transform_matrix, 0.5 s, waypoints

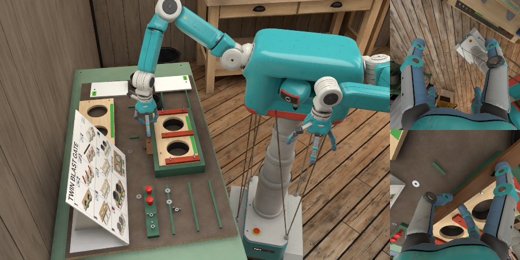R 210 -603 103, 0 0 -100, -35 94 0, 18, tips 0 -15 121, 86 0 116, 0 17 122, -88 0 115. L 418 27 295, 0 0 -100, 0 -100 0, 126, tips 0 73 123, 73 0 123, 0 -73 123, -73 0 123. Base. Camera 1358 -202 1135, -74 -12 -67, -19 98 2
right matrix: -0.938 -0.346 -0.002 0.210 -0.346 0.938 -0.001 -0.603 0.002 0.000 -1.000 0.103; gripper: 0.018; thumb: 0.000 -0.015 0.121; index: 0.086 0.000 0.116; middle: 0.000 0.017 0.122; ring: -0.088 0.000 0.115
left matrix: 1.000 0.000 -0.001 0.418 0.000 -1.000 0.000 0.027 -0.001 0.000 -1.000 0.295; gripper: 0.126; thumb: 0.000 0.073 0.123; index: 0.073 0.000 0.123; middle: 0.000 -0.073 0.123; ring: -0.073 0.000 0.123
base: 0.000 0.000 0.000

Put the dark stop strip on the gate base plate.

right matrix: -0.939 -0.344 -0.001 0.226 -0.344 0.939 0.004 -0.558 -0.001 0.004 -1.000 0.094; gripper: 0.003; thumb: 0.000 0.004 0.110; index: 0.081 0.000 0.119; middle: 0.000 -0.010 0.104; ring: -0.085 0.000 0.117
left matrix: 1.000 0.000 -0.002 0.418 0.000 -1.000 0.000 0.027 -0.002 0.000 -1.000 0.295
